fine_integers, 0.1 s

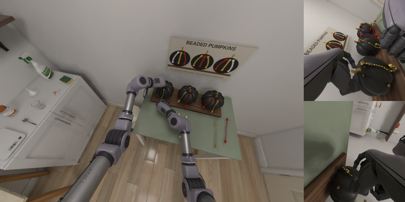R 601 -90 929, 88 -24 -40, 23 97 -8, 11, tips 16 28 109, 23 65 110, 5 43 74, -11 40 66, -27 38 59. L 696 -64 1004, 51 -15 -84, -9 97 -23, 10, tips 16 -29 109, 22 -64 110, 5 -43 74, -11 -40 66, -27 -37 60. Base. Head 0 60. Camera 227 0 1592, 50 0 -87, 0 -100 0
60085,-9017,92943,1756,19857,-2281,1094,1559,2820,10862,2251,6487,10979,500,4341,7389,-1130,3998,6600,-2706,3770,5947,69616,-6371,100420,-2036,25920,-2740,1005,1587,-2862,10851,2245,-6426,10971,500,-4308,7375,-1130,-3995,6572,-2695,-3716,5954,0,0,0,16,10461

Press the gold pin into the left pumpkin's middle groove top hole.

60101,-9040,92939,1756,19852,-2283,1110,1566,2830,10862,2285,6463,11051,500,4291,7383,-1154,4022,6573,-2735,3763,5956,68316,-6753,100115,-373,25945,-2097,1013,1599,-2800,10863,2236,-6433,10967,500,-4337,7348,-1170,-4036,6497,-2746,-3705,5963,-3,-1,0,11,10463
